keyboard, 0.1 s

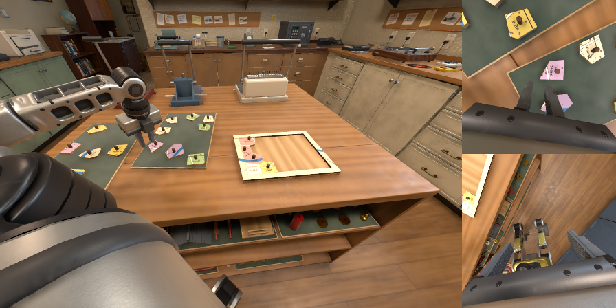R 284 67 29, 0 100 0, 79 0 -62, 110. L -295 322 438, -20 97 16, 62 0 78, 24. Base. Head 38 41. Camera 399, 0 66 75, 100 0 0

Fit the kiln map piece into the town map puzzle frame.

L> a22 w4 e1
